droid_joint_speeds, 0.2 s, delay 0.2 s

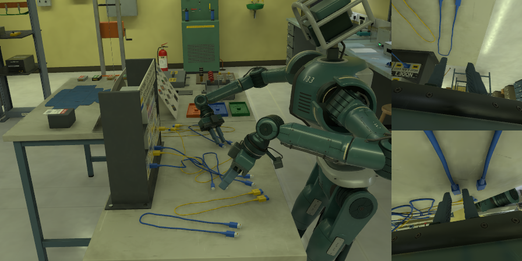R joints 61 60 -81 70 123 -91 -120, 403 -330 886, -39 59 -71, -83 -55 0, 22. L joints 128 97 -122 127 -101 63 -161, 421 370 1059, 56 -14 -82, 26 97 1, 37. Torso joints 442. Base. Camera 481 1387 1615, 2 -93 -37, -100 0 -3

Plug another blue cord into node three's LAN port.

[-0.01, -0.01, 0.00, -0.01, 0.00, 0.01, -0.01, 0.80, 0.00, 0.00, 0.00, 0.00, 0.00, 0.00, 0.00, 0.66, 0.000, 0.000, 0.000, 0.00]
